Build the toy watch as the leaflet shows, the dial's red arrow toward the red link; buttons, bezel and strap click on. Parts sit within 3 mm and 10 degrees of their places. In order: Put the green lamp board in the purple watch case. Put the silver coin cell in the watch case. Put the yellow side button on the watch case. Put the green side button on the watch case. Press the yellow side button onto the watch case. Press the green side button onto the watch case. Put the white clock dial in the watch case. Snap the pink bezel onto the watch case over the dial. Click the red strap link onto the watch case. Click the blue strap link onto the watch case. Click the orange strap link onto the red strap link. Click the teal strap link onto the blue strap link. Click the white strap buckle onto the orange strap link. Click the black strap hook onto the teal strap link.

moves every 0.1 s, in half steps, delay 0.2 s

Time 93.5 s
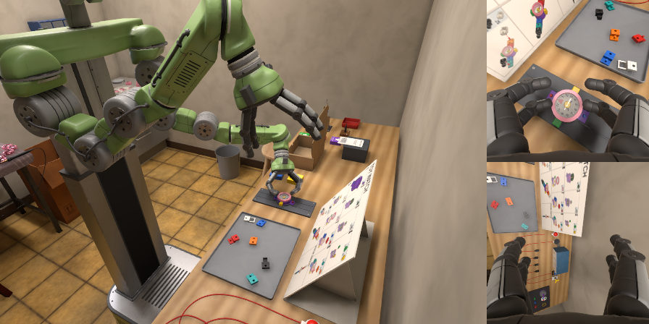C532 R511567377542590491584458466126t518426647i518574647m482574647r482426647e427558402 L526676464501568427400500498044t518530631i518470631m482470631r482530631e449618511

L497516499t500498500
L497522499
L496526500t500499500
L494532501r500498501
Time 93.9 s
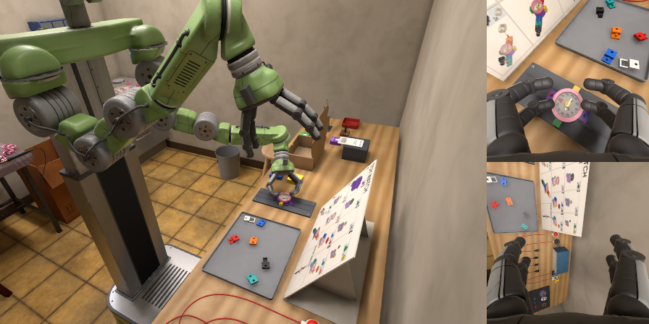C532 R511567377542590491584458466126t518426647i518574647m482574647r482426647e427558402 L526677464502568427400500498040t518528630i518472631m482473630r482529630e449619511

L494536501m500499502
L494538501
Lm500499503r500496503
L492538502r500496504
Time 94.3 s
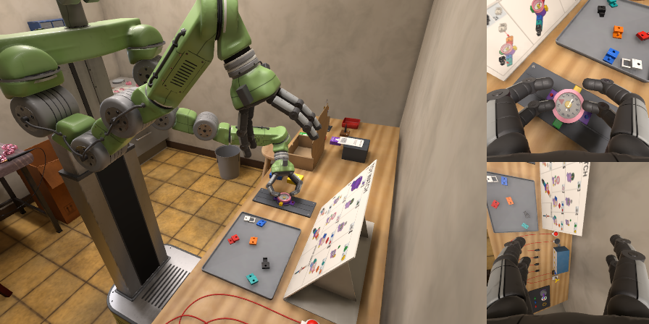C532 R510567377542590491584457466126t518426647i518574647m482574647r482426647e427558402 L527678464503568427400501497039t518527630i518472631m482473629r482530628e450619511

Lm500498504r500495504
Lm500497504
L492532502t500497500i500504500m500501503r500496503
L492510502t500495500i500505500m500503502r500492502
L492492502t500496500i500505500r500491502
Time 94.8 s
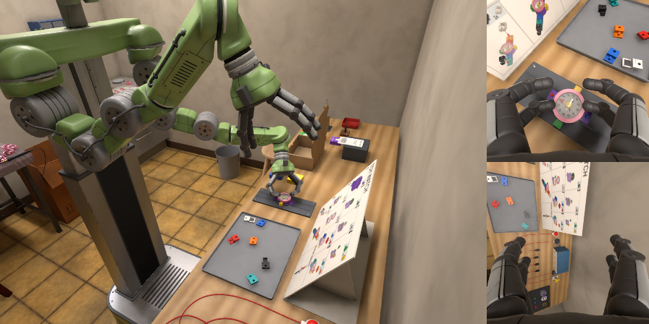C532 R510567377542590491584457466126t518426647i518574647m482574647r482426647e427558402 L527678464503569428400501497039t518527630i518472631m482474629r482530629e451619511

L494480501t500497500i500504500m500505501r500495501
L492472498496502497500m500501500r500496500
L480478488499508498500m500499500
L464490472502518499500t500502500i500502499m500503499r500497499
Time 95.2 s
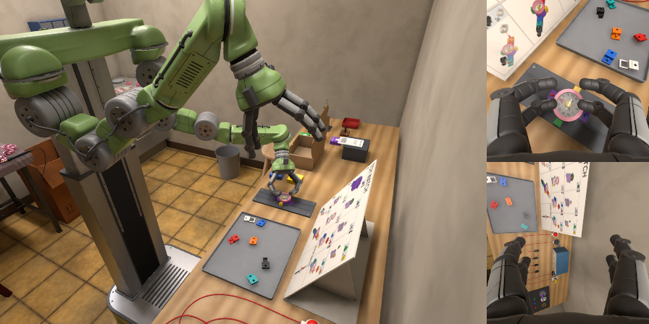C532 R512568377542590491584458466126t518426647i518574647m482574647r482426647e427558402 L527675464501569428400499498028t518523631i518478631m482477631r482523631e449618511

L441496448504534500500t500501500i500501500m500501500r500499500
L425500430504548500500t500500499i500502499m500502499r500498499
L414500419506554499500t500496498i500505498m500505498r500494498
L409500418508556498500t500499500i500499500m500501500r500500501
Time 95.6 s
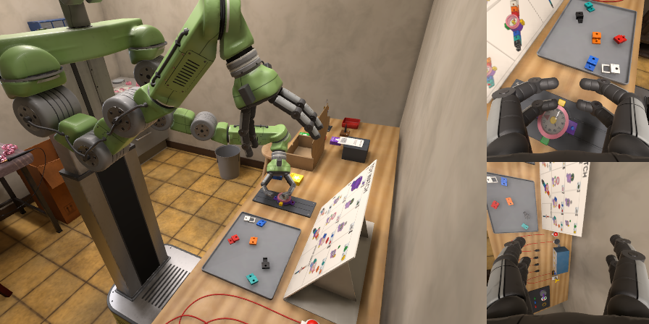C532 R511567377542590491584458466126t518426647i518574647m482574647r482426647e427558402 L517673456489570430401500516027t518523630i518480630m482478630r482521630e448617508

L407500419508558498500t500499501i500498501r500502501
L407498419505558497500
L405500420504558495500
L409504422504556495500
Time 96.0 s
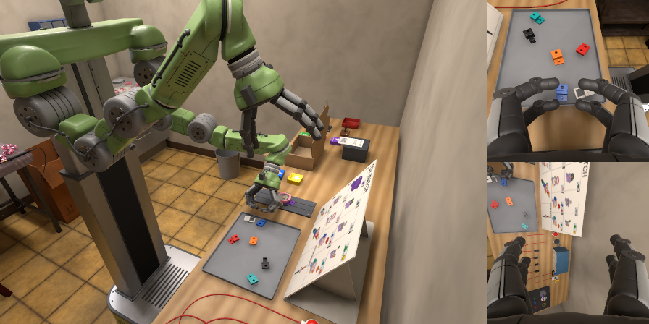C532 R511567377542590491584458466126t518426647i518574647m482574647r482426647e427558402 L497674439463574444417500555025t518521630i518480630m482479630r482520631e447615500

L413510425504554495500
L423514435504546495500
L445516455503532496500
L469516476501520497500
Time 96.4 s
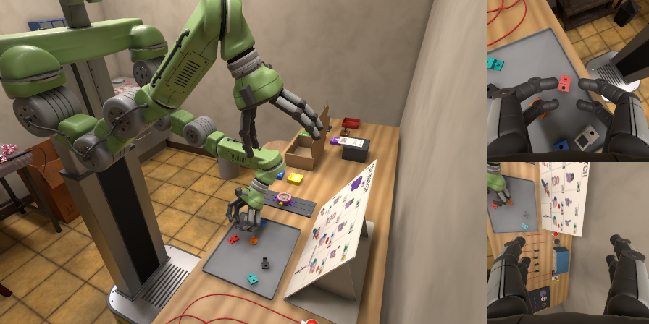C532 R511567377542590491584458466126t518426647i518574647m482574647r482426647e427558402 L477676422447578466446500584025t518521631i518479630m482479630r482521631e447613487

L486510492
hold
L499500503e504508498
Le504506500
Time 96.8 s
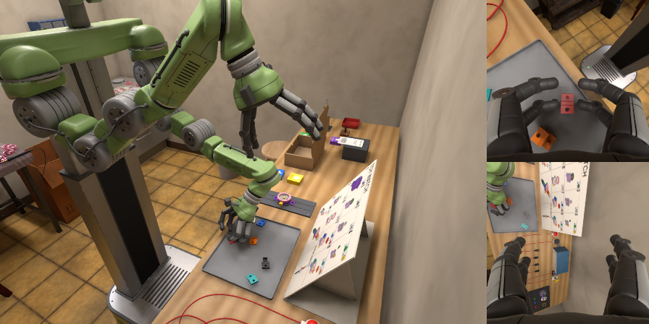C532 R511567377542590491584458466126t518426647i518574647m482574647r482426647e427558402 L472679418445579474457500590025t518521631i518479630m482479630r482521631e446613481

hold
hold
L498504501
L500510500500498500500
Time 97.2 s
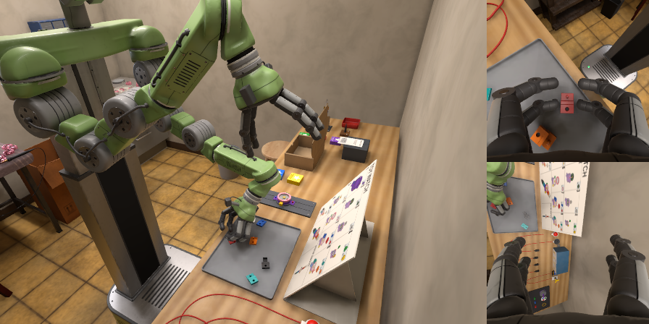C532 R511567377542590491584458466126t518426647i518574647m482574647r482426647e427558402 L472679418445579473457500590025t518521631i518479630m482479630r482521631e446614481

L500512500
L498510501
L496508502
L496506502
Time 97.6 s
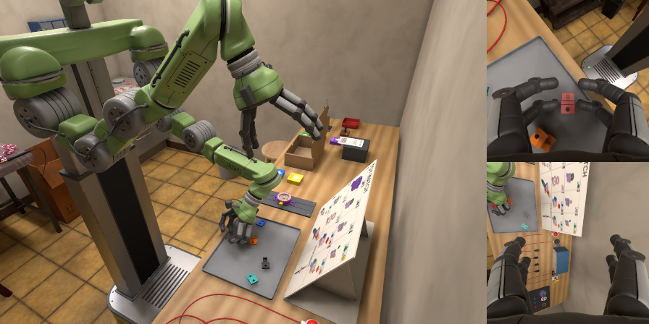C532 R511567377542590491584458466126t518426647i518574647m482574647r482426647e427558402 L472681417445579473456500590025t518521631i518479630m482479630r482521631e447614481

hold
L498500501
hold
hold
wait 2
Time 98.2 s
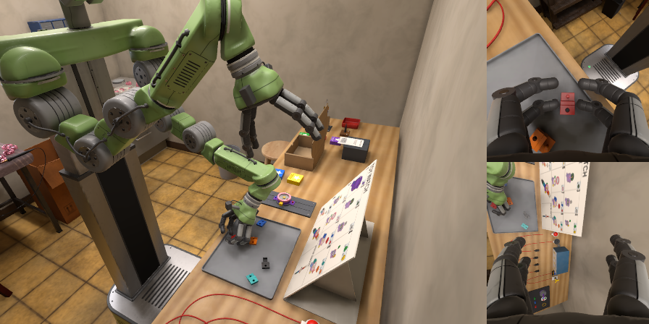C532 R511567377542590491584458466126t518426647i518574647m482574647r482426647e427558402 L472682418445579473456500590025t518521631i518479630m482479630r482521631e447615481

hold
L499498503
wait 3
L496502502t500495500i500505500m500505500r500495500
hold
L498502501t500495500i500505500r500495500
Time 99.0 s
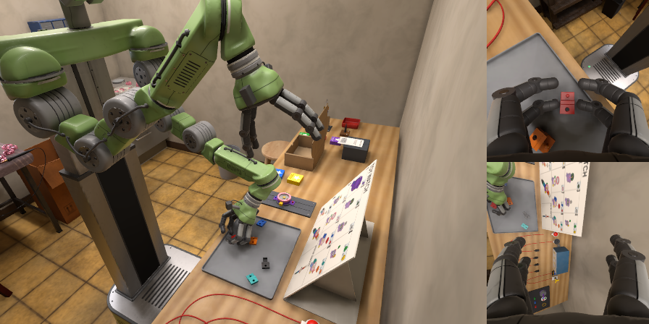C532 R511567377542590491584458466126t518426647i518574647m482574647r482426647e427558402 L472682418445579473456500590025t518521631i518479630m482479630r482521631e447615481

Lt500497500i500505500m500505500r500495500
Lt500498500m500499500r500499500
Lt500497500r500500499
Lt500501499i500502499m500503498r500496498
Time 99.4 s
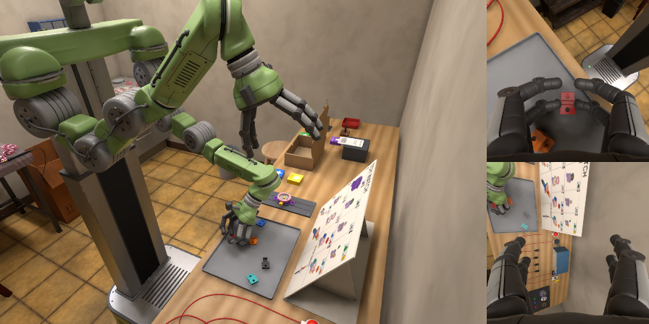C532 R511567377542590491584458466126t518426647i518574647m482574647r482426647e427558402 L472683418445579473456500590014t518515631i518485630m482483631r482517631e447615481

Lt500500498i500504497m500507497r500493497
Li500503498
Lt500499499i500503498r500493497
Lt500499500i500502499m500508497r500492497
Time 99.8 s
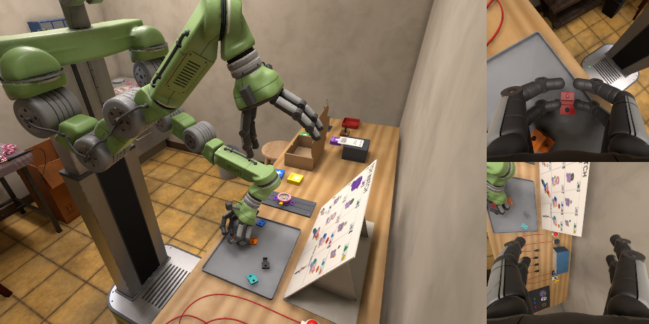C532 R511567377542590491584458466126t518426647i518574647m482574647r482426647e427558402 L472683418445579473456500590009t518514629i518489629m482483630r482517631e447615481

L498496501t500498499i500502499m500509496r500491496
L498492501i500503499m500510496r500490496
L496486502i500502499
L496478502
L506468506500492500500
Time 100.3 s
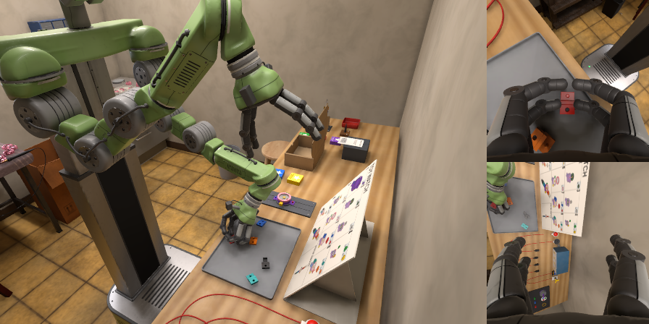C532 R511567377542590491584458466126t518426647i518574647m482574647r482426647e427558402 L472682418445579473456500590004t518512628i518492627m482483631r482517631e447615481

L517462511500482500500
L535468522500464500500
L552478533500448500500
L563488540498438501500
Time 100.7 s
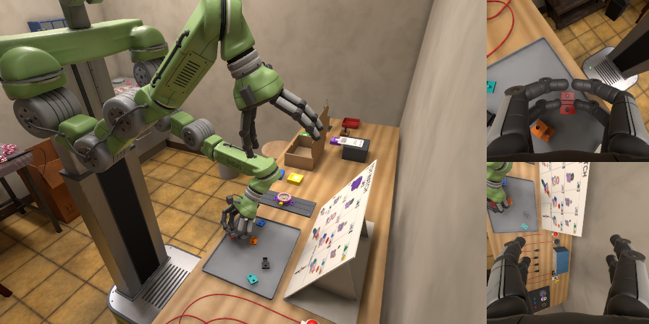C532 R511567377542590491584458466126t518426647i518574647m482574647r482426647e427558402 L474676419447579469450500587003t518512628i518493627m482483631r482517631e446613483

L567496543498432501500
L570500544500430500500
L570498544502432499500
L571498545502432499500
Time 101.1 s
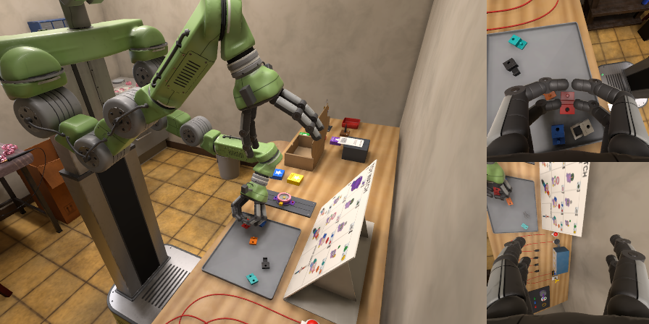C532 R511567377542590491584458466126t518426647i518574647m482574647r482426647e427558402 L488673426465578449417500556003t518512628i518493627m482483631r482517631e441615494

L571500545499430498500
L571500545499430498500
L572498547502430499500
L571500550502430499500
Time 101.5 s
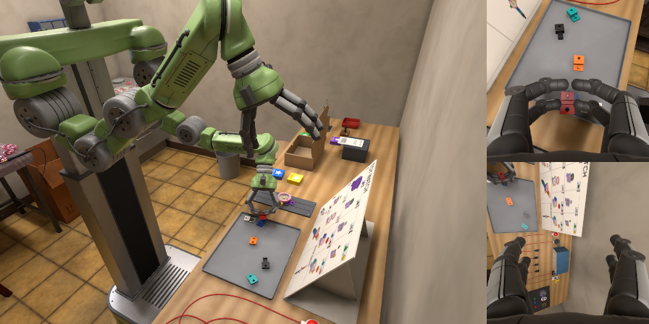C532 R511567377542590491584458466126t518426647i518574647m482574647r482426647e427558402 L505673436495579438400499508003t518512628i518493627m482483631r482517631e435618501

L571500550501430497500
L570498548501430497500
L569498551502430499500
L566498550502432499500
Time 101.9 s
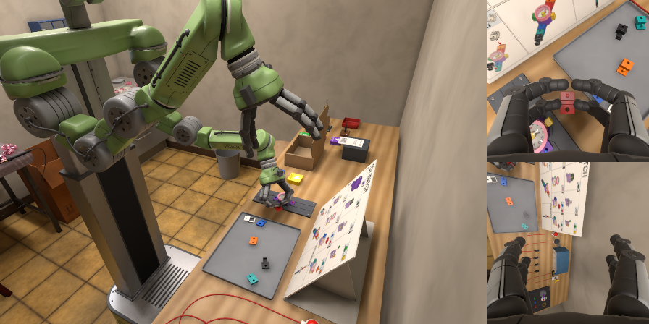C532 R511567377542590491584458466126t518426647i518574647m482574647r482426647e427558402 L522674447526579444410499457003t518512628i518493627m482483631r482517631e431620504

L563500548501436497500
L546510534501452497500
L527520519502470499500
L509524509502486499500
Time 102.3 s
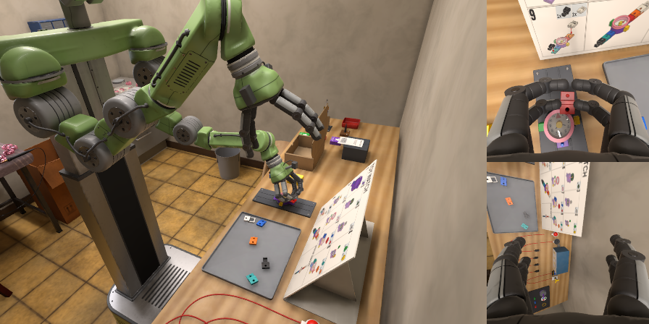C532 R511567377542590491584458466126t518426647i518574647m482574647r482426647e427558402 L537674458549579463442499419003t518512628i518493627m482483631r482517631e432619504

L501520502
L497510499
hold
hold
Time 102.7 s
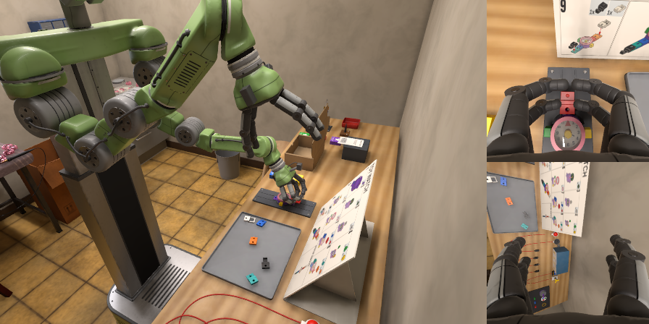C532 R511567377542590491584458466126t518426647i518574647m482574647r482426647e427558402 L541678461554579471454499411003t518512628i518493627m482483631r482517631e434620503

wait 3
L498498501
hold
hold
L497502499
L496506497
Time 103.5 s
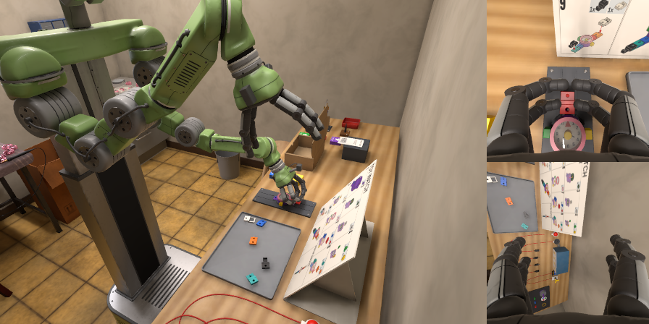C532 R511567377542590491584458466126t518426647i518574647m482574647r482426647e427558402 L541679461554579471453500412003t518512628i518493627m482483631r482517631e434620503

L496506497
L497506499500498500500
L498506501
L496508500
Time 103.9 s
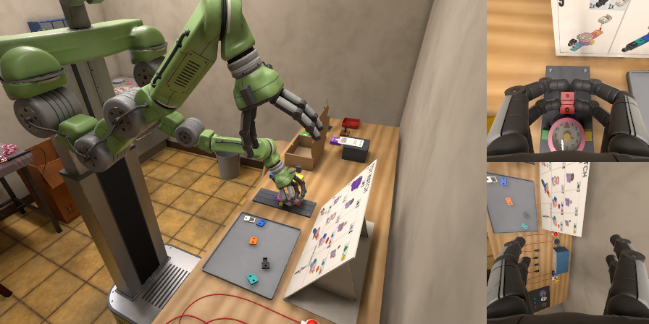C532 R511567377542590491584458466126t518426647i518574647m482574647r482426647e427558402 L541680461554579471454500411003t518512628i518493627m482483631r482517631e434621503

L496506502
L498504501
hold
hold
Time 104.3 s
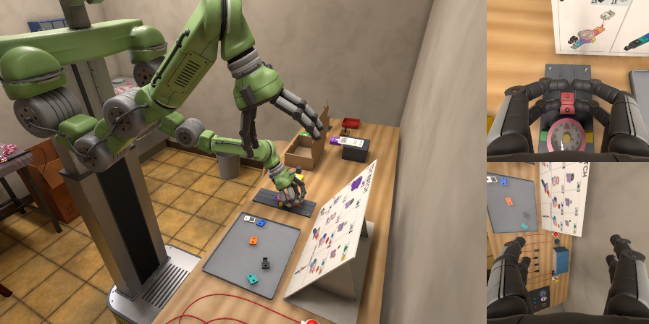C532 R511567377542590491584458466126t518426647i518574647m482574647r482426647e427558402 L541681461555579472454500411003t518512628i518493627m482483631r482517631e434621503

hold
L497500499i500499501m500508496r500491496
L497498499t500503501i500495502m500504497r500496497
L498496501t500506502i500490503m500500499r500500499
L498494501t500507503i500489503m500498500r500502500
L495490503r500503500
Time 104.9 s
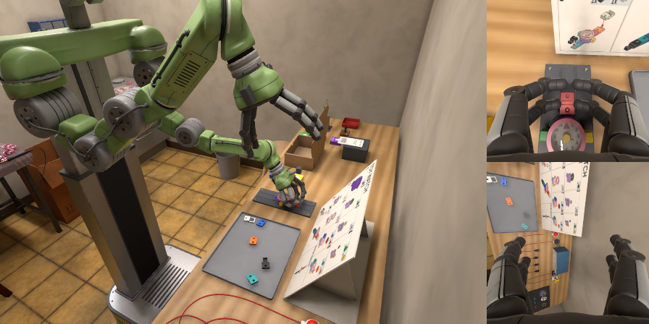C532 R511567377542590491584458466126t518426647i518574647m482574647r482426647e427558402 L541682461554579472454500411007t518513628i518491628m482483631r482517631e434621503

L490488503t500502501r500502500
hold
hold
hold
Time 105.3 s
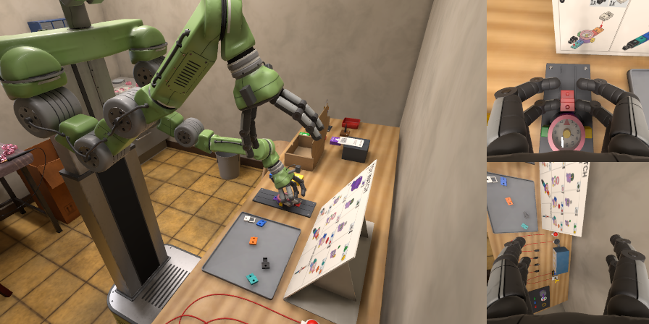C532 R511567377542590491584458466126t518426647i518574647m482574647r482426647e427558402 L540680461555579472454500411022t518519631i518481630m482481631r482519631e433621503

hold
L498498501
Lt500496500i500502500m500503500r500497500
L493498504t500494500i500505500m500505500r500495500
L489498504t500494500m500505500r500495500
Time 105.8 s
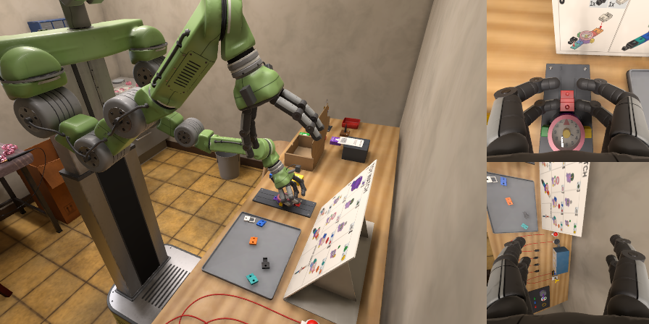C532 R511567377542590491584458466126t518426647i518574647m482574647r482426647e427558402 L540680461555579472454500411022t518519631i518481630m482481631r482519631e433621503

L490500503i500505500m500505500r500495500
Lt500497500i500505500m500505500r500495500
L498504501t500497500
L498508501t500500499i500502499m500502499r500498499
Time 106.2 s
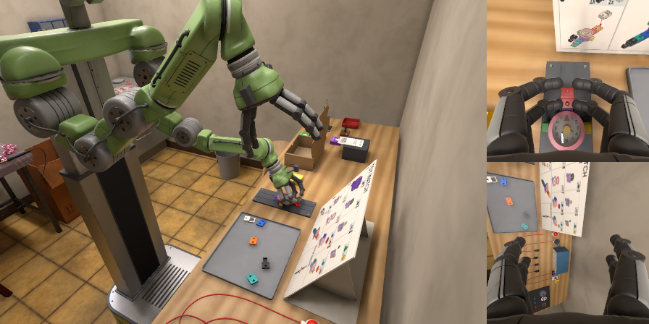C532 R511567377542590491584458466126t518426647i518574647m482574647r482426647e427558402 L539680462555579472454500411011t518513631i518486630m482486631r482514631e431621504

L498514501t500498498i500505497m500505497r500494497
L496522500t500501500i500501500m500501500r500499500
L496530500t500498499i500503499m500503499r500497499
L494538501t500497498i500505498m500504499r500496499
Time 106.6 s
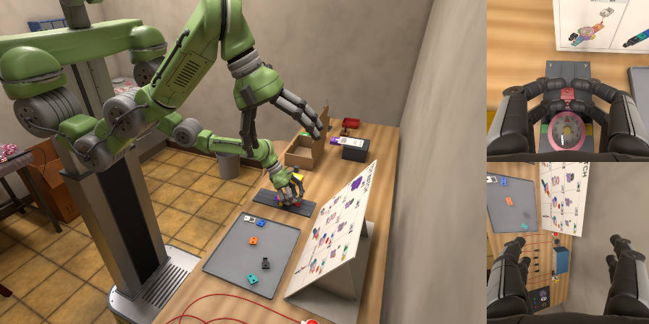C532 R511567377542590491584458466126t518426647i518574647m482574647r482426647e427558402 L539681462555579472454500411005t518511630i518490629m482491629r482509629e432621504

L493544504t500495498i500506497m500505499r500495499
L491546505
L491546505t500502503i500495503m500497505r500504505
Lm500496505
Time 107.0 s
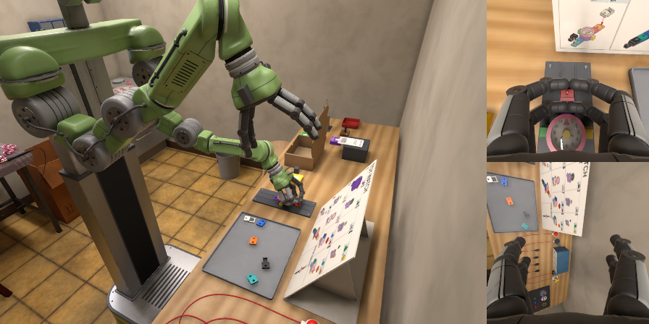C532 R510567377542590491584457466126t518426647i518574647m482574647r482426647e427558402 L540682461556578471454500411000t518508628i518495628m482493626r482506626e433622503

Li500496502m500496506r500506507
Lt500501500m500495507r500506508
L491540505t500503499i500496500m500489509r500510509
L491520505t500509500i500491501m500481510r500518510
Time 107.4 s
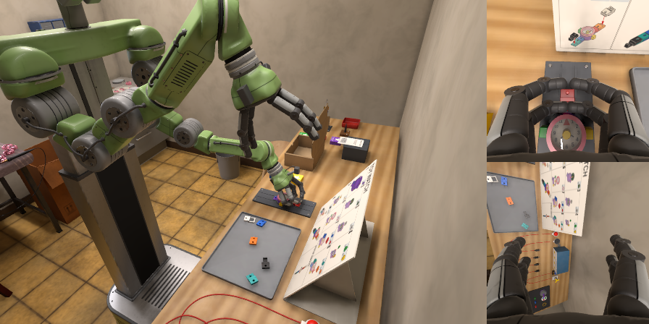C532 R510567377542590491584457466126t518426647i518574647m482574647r482426647e427558402 L540682461555578472454500411003t518510631i518490630m482494625r482507625e433622503

L491500505t500510500i500490500m500476509r500524509
L493486504i500492500m500474508r500526508
L496476500m500479505r500521505
L497464499m500499499r500502499
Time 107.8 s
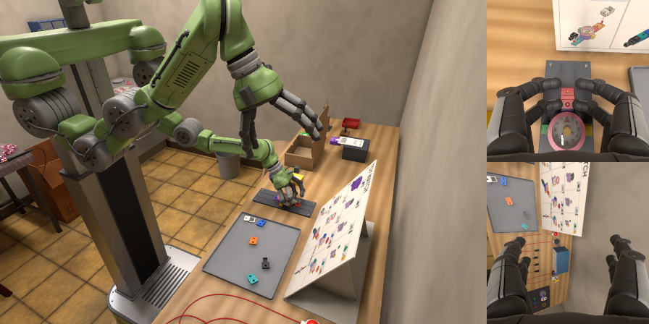C532 R511568377542590491584458466126t518426647i518574647m482574647r482426647e427558402 L539681462554579472454500411021t518519631i518482631m482480632r482519632e432621503

L494468501499502498500m500509496r500492496
L493480499500510500500m500511496r500489496
L494488494502520499500
L489494488501536502500
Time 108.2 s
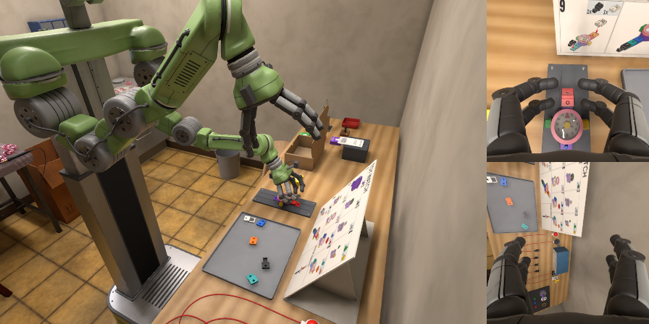C532 R511567377542590491584458466126t518426647i518574647m482574647r482426647e427558402 L538675462554579471453500412026t518521631i518479631m482474632r482526632e431620504

L482498485502554504500
L480498484502564504500
L477498483502568504500
L475498484504570503500
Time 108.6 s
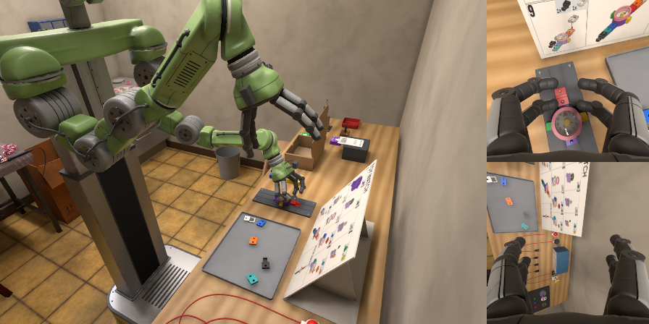C532 R511567377542590491584458466126t518426647i518574647m482574647r482426647e427558402 L535675459541580457428500431026t518521631i518479631m482478631r482522631e433619505

L473498485503570501500
L473498485503570501500
L473500485504568503500
L473498488505568502500
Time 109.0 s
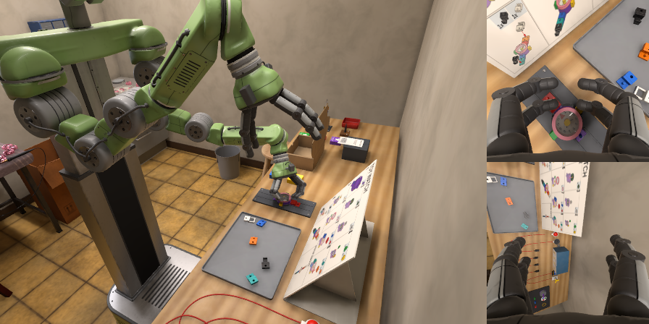C532 R511567377542590491584458466126t518426647i518574647m482574647r482426647e427558402 L530675455514582444403501476026t518521631i518479631m482478631r482521631e443616505

L473498488504568500500
L474498489504568500500
L472498490504570500500
L473498492504568498500
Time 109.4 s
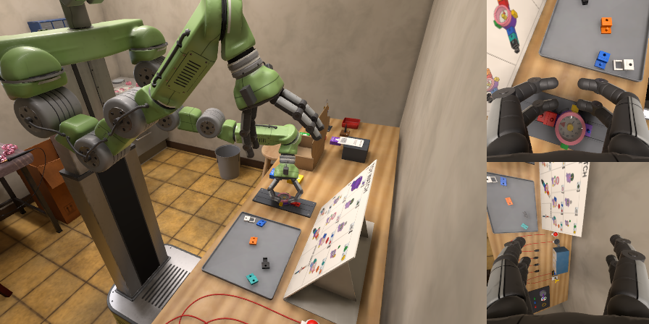C532 R511567377542590491584458466126t518426647i518574647m482574647r482426647e427558402 L523675452485583447404500527026t518521631i518479631m482478631r482521631e456611502

L475498491504568498500
L475498491504568498500
L476498493504568498500
L475498496503568496500
